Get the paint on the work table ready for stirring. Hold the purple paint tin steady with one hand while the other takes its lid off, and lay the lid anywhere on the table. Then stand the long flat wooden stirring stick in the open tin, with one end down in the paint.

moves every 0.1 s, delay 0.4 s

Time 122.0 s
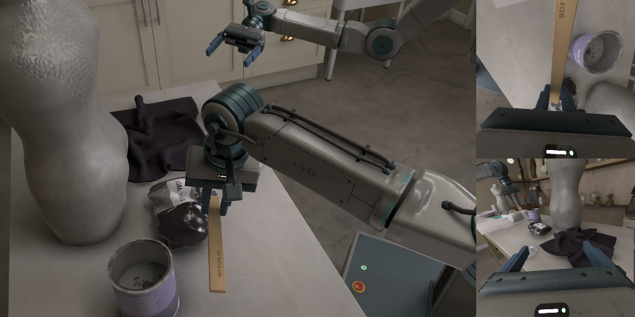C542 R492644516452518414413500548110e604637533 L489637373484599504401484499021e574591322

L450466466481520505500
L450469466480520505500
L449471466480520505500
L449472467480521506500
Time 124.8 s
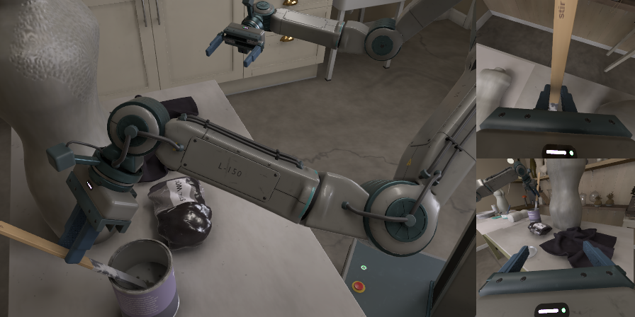C542 R492644516452518414412500548110e604637533 L441628342448576461441501581021e554611348

L506516503502500497500
L503512502502500497500
L502506501502500497500
hold
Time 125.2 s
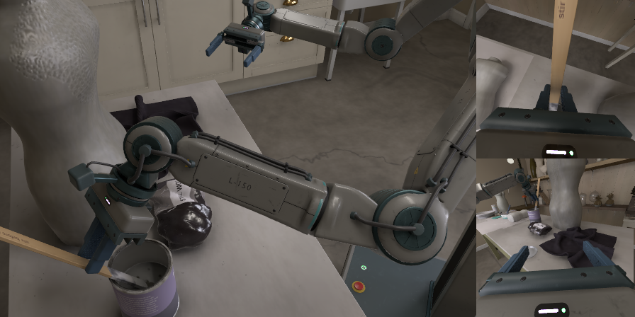C542 R492644516452518414412500548110e604637533 L444638345450578463441500581021e559615347

hold
hold
hold
L501499501500500501529
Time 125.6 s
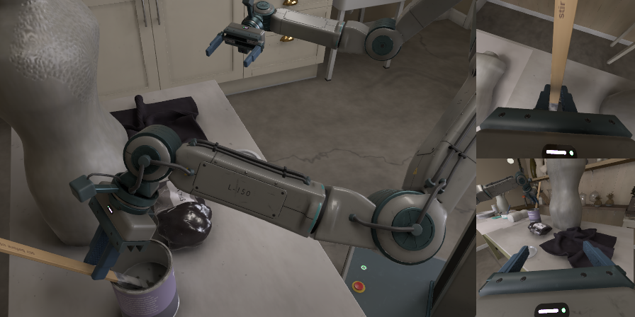C542 R492644516452518414412500548110e604637533 L445642345453581465441500581021e559616348

hold
hold
hold
hold
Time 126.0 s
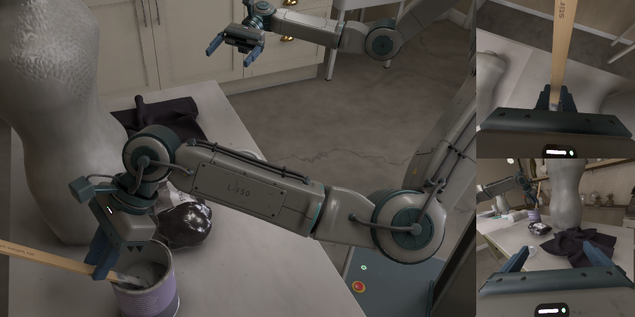C542 R492644516452518414412500548110e604637533 L445642345453581465441500581021e559616349

L502497500
L503495501
L508490504
L513483509
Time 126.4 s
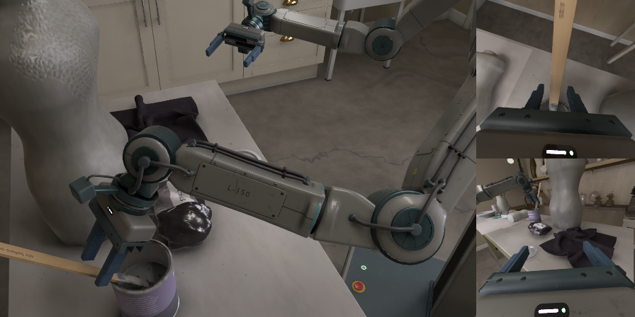C542 R492644516452518414412500548110e604637533 L445643346453581465441500581050e559616349

L519476513
L522471516
L525469517
L525468518
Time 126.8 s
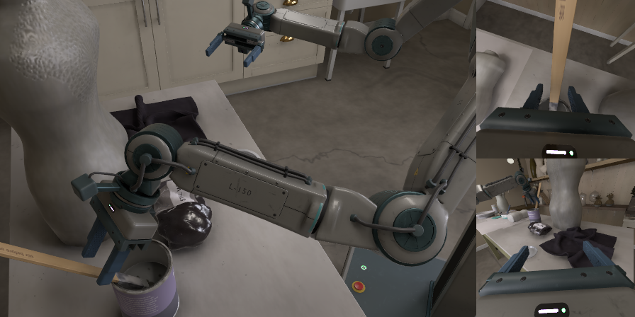C542 R492644516452518414412500548110e604637533 L446641346453581465441500580050e559616348

L525469518
L524470517
L520474514
L516481511
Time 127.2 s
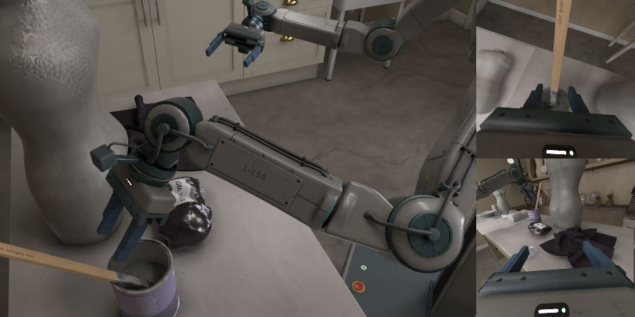C542 R492644516452518414412500548110e604637533 L453632351452581465441500581050e562613343

L510488506
L505494503
hold
hold
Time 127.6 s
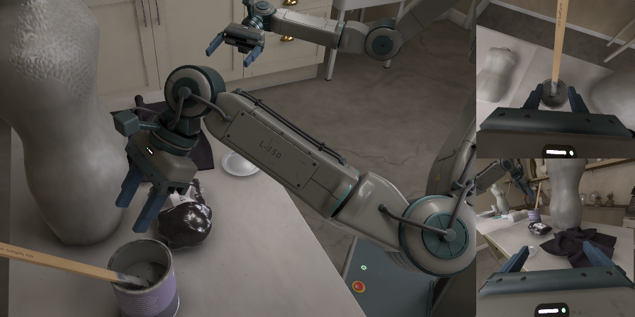C542 R492644516452518414412500548110e604637533 L461623357452581465441500581050e564609338

hold
hold
hold
hold
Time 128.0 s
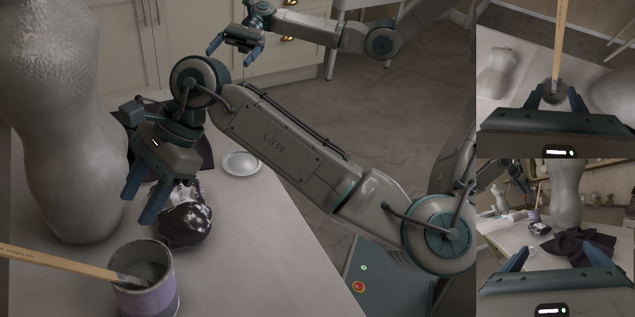C542 R492644516452518414412500548110e604637533 L462621358453581465441500581050e564608337

hold
hold
hold
hold
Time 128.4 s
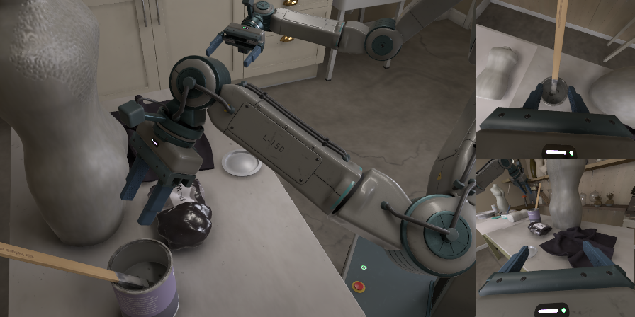C542 R492644516452518414412500548110e604637533 L462621358453581465441500581050e564608338

hold
hold
hold
hold
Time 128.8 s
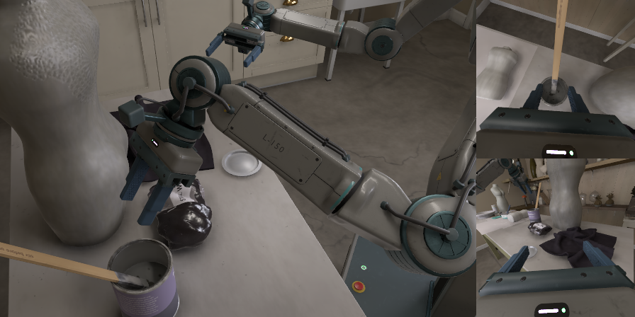C542 R492644516452518414412500548110e604637533 L462621358453581465441500581050e564608338

hold
hold
hold
hold
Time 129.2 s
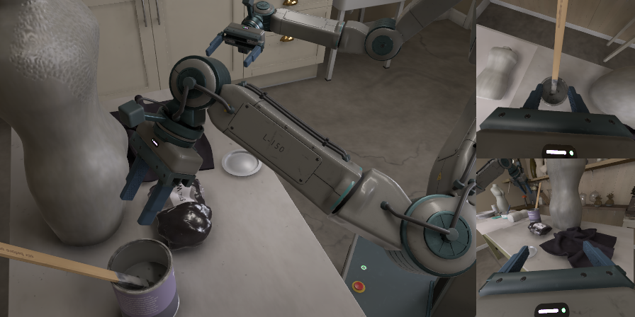C542 R492644516452518414412500548110e604637533 L462621358453581465441500581050e564608338

hold
hold
hold
hold
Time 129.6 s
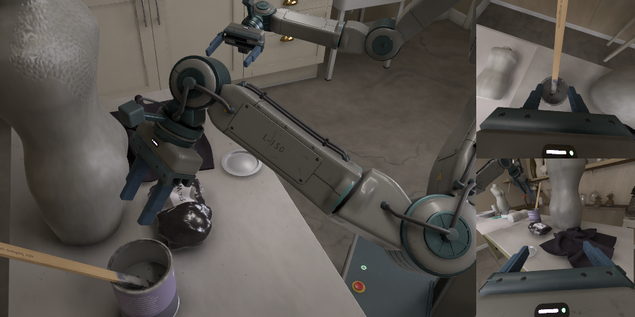C542 R492644516452518414412500548110e604637533 L462621358453581465441500581050e564608338

done
